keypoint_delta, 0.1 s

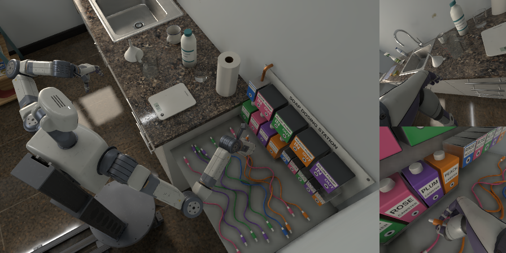R 243 1332 670, 7 73 68, 86 30 -42, 4, tips 16 33 125, 16 58 126, 6 45 63, -10 42 56, -22 42 51. L -527 1104 903, 0 100 0, -47 0 -88, 96, tips 15 12 123, 21 -106 124, 4 -106 125, -13 -107 122, -28 -104 102. Base. Camera 1375, -4 87 50, 100 4 0

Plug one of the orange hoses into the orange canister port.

R512496460532501496518501493t502514495i502486495m500500500r500501499l500500500 L500500500 B500500500
